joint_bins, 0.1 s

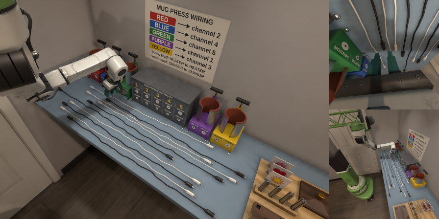R joints -72 47 83 95 -22 -104 -101, 760 222 69, 0 42 -91, -100 1 0, 22. Torso joints 528. Base. Camera 228 -443 736, 63 36 -69, 55 -83 8

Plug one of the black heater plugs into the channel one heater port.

128 127 130 123 129 134 129 52 128 128 128 128
